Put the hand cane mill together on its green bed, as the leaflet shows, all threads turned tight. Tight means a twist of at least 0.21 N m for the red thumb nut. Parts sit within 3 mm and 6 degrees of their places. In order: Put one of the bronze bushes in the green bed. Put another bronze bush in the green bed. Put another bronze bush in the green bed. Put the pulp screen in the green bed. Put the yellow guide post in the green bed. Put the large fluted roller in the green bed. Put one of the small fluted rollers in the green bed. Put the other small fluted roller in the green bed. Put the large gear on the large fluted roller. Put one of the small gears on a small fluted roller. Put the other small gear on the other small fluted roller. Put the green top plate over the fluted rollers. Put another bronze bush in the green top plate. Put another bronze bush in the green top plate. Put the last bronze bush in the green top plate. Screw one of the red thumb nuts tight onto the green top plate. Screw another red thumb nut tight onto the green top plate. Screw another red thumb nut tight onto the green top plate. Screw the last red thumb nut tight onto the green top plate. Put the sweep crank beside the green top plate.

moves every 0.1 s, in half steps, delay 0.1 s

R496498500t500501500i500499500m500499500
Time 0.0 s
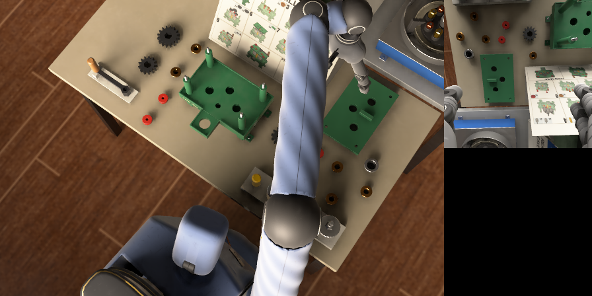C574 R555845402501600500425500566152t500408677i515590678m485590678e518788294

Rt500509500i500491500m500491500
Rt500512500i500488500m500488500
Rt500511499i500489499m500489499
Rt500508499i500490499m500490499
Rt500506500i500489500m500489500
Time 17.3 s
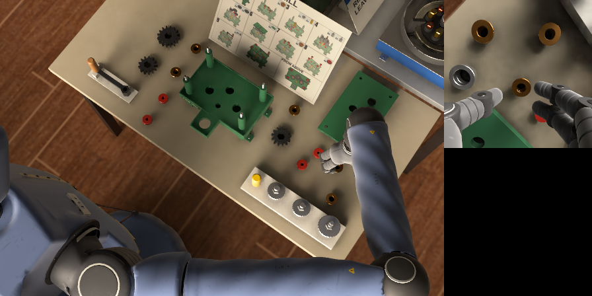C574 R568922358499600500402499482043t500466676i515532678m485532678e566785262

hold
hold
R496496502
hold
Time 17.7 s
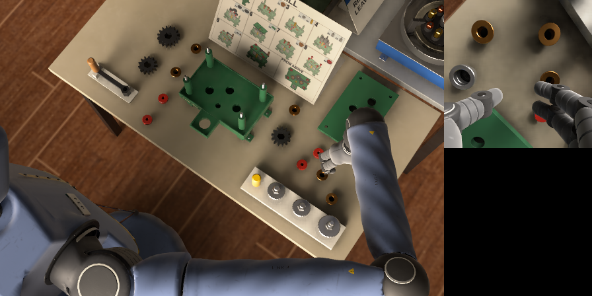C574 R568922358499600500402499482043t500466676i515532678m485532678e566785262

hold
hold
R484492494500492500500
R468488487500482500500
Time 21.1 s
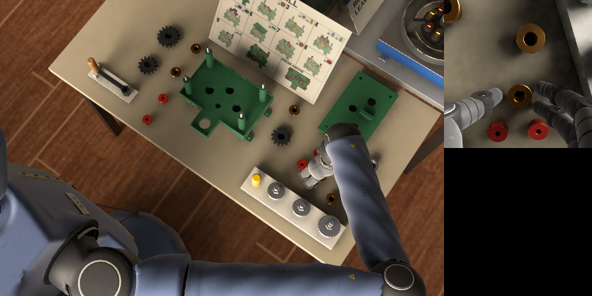C574 R554933352500600500412500453044t500466677i515533679m485533679e566792259

Rt500506499i500495499m500495499
Rt500505500i500494500m500494500
Rt500504500i500495500m500495500
Rt500499500i500499500m500495500
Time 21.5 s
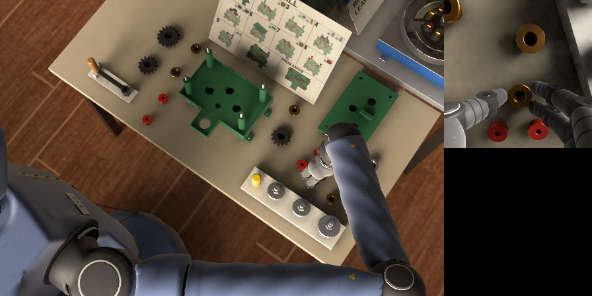C574 R554933352500600500412500453029t500474677i515526678m485525678e566792259

Rt500503499i500497499m500499499
Rt500508498i500494498m500496499
Rt500510497i500493498m500496498
hold
Ri500492498m500495499
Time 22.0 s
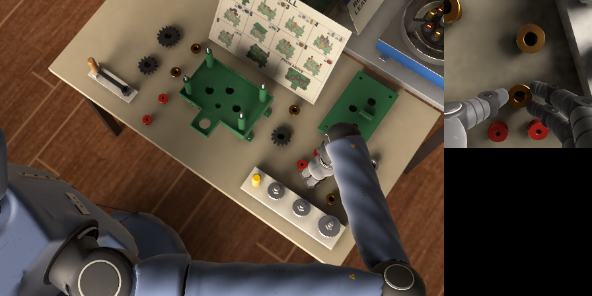C574 R554933352500600500412500453026t500475676i515525678m485523678e566792259

Rt500507498
hold
hold
hold
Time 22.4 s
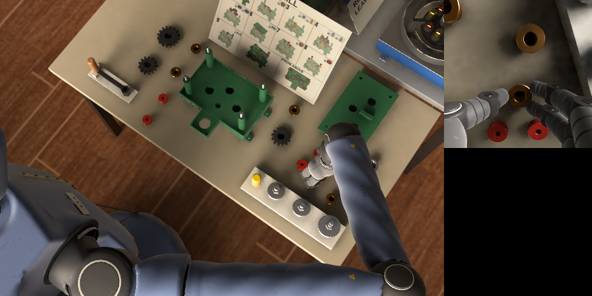C574 R554933352500600500412500453026t500475676i515525678m485523678e566792259

hold
R498490500
R498478500
R494460502
R490442506e498476496
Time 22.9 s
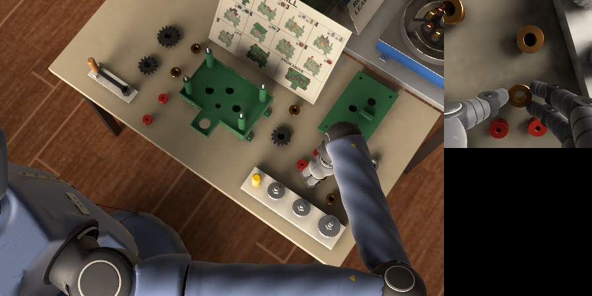C574 R554929352500600500412500453026t500475676i515525678m485523678e566790258

R484424514e498468502
R476408524t500508498e498464508
R469400531t500509497i500491497m500494498e498458516
R465404533t500511497i500490497m500493498e498462520
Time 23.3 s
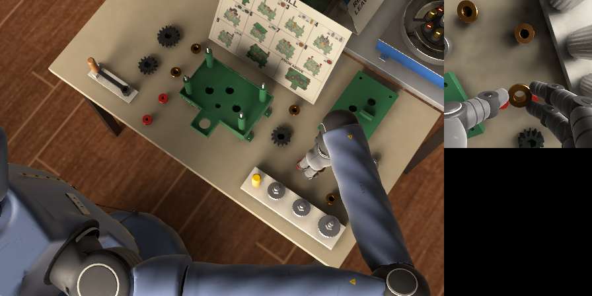C574 R550911357500600501412501453026t500475676i515525678m485523678e565782258

R457408539t500511496e497462530
R449416543e497464538
R441426549e495466552
R433434555e493462562
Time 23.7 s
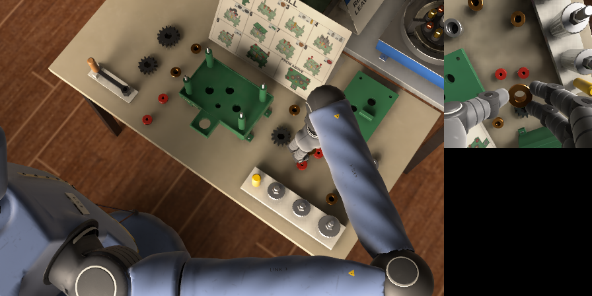C574 R540893366500600501412501453025t500476676i515525678m485522678e564773266

R425446559e487444576
R421456561e483446584
R421460563e483462582
R419464561e483476578
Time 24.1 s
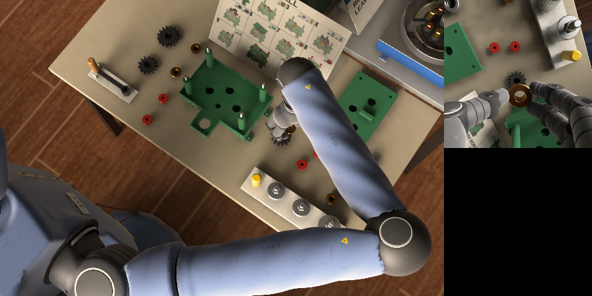C574 R523883379501600500412500453025t500476676i515525678m485522678e561762284

R419466561e481480578
R419468561e479480578
R419476563
R419488567
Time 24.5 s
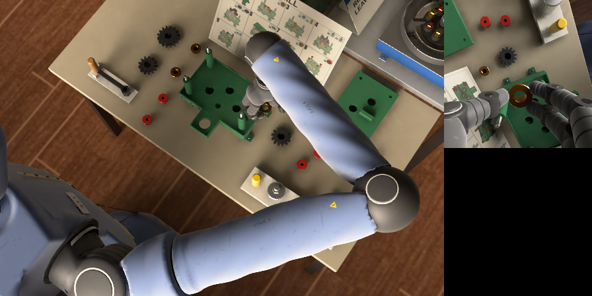C574 R509877391501600500412500453025t500476676i515525678m485522678e557758298

R423510567
R431534565e473520586
R445558559
R457576551
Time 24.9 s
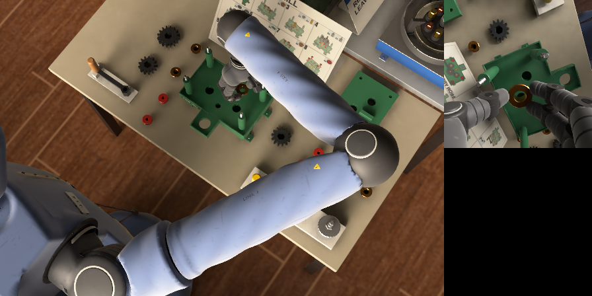C574 R493882405500600499412500453025t500476676i515525678m485522678e550759319

R467584543
R471586538e483560554
R478574528e485550542
R486556516
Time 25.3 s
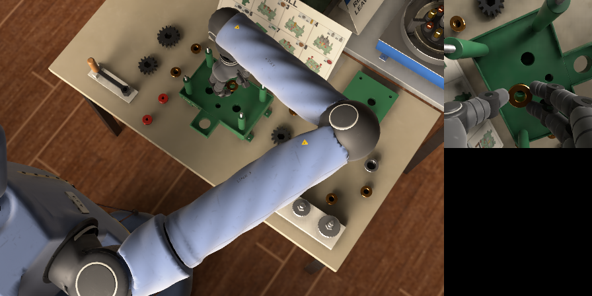C574 R486901415500600499412499453025t500476676i515525678m485522678e545770334

R494534506
R498514500
hold
hold
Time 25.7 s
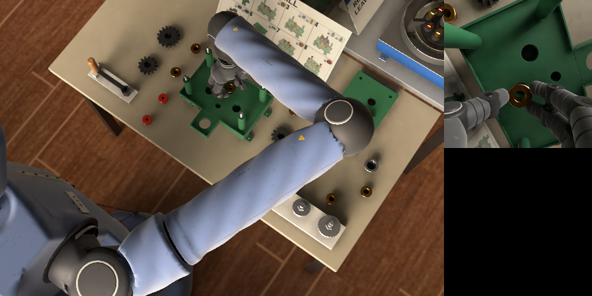C574 R485907416500600500412500453025t500476676i515525678m485522678e544776338

hold
R494506500
R492514502
R492512500
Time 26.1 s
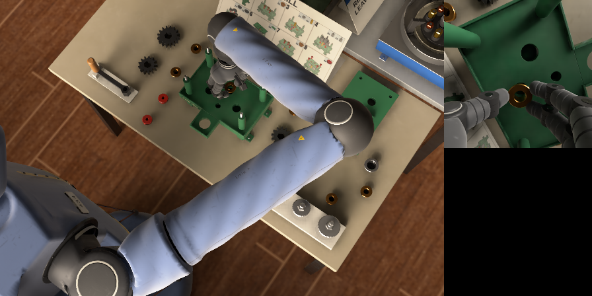C574 R485909416500600500412500453025t500476676i515525678m485522678e543777338

R496506500
R498504500
R498504500
hold
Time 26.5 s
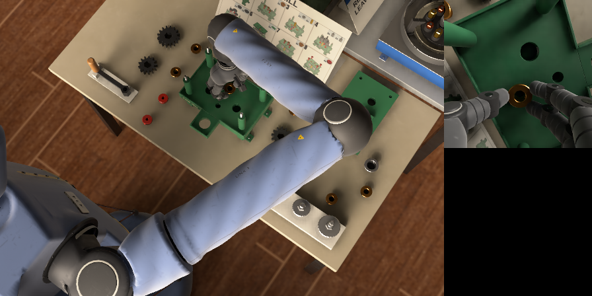C574 R485911416500600500412500453025t500476676i515525678m485522678e543778339

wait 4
R496500498
hold
hold
hold
Rt500505499i500495499m500497499
Rt500501500i500499500m500499500
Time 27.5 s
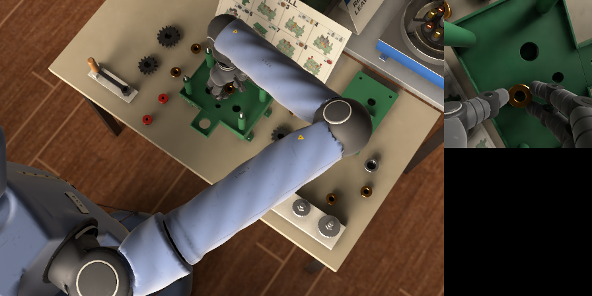C574 R485911416500600500412500453026t500476676i515525678m485523678e543779339

Rt500498500i500502500m500502500
Rt500497500i500503500m500503500
Rt500496500i500504500m500504500
Rt500493500i500507500m500508500
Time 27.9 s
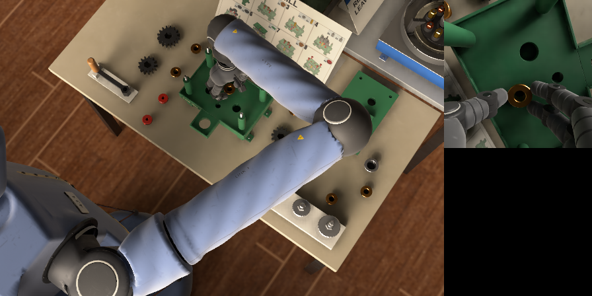C574 R484911416500600500412500453030t500474676i515527678m485525678e543779339

Rt500492500i500508500m500509500
Rt500492500i500507500m500509500
Rt500494500i500505500
Rt500496501
